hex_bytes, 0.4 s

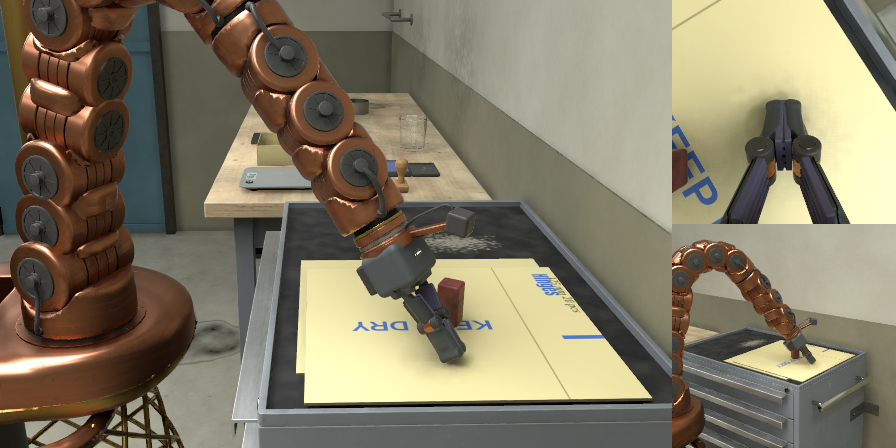R 128 393 685, 51 81 -28, -47 0 -88, 0. Camera 419, 0 34 94, 100 0 0

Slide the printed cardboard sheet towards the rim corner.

7B675C7F48018007FFFFD
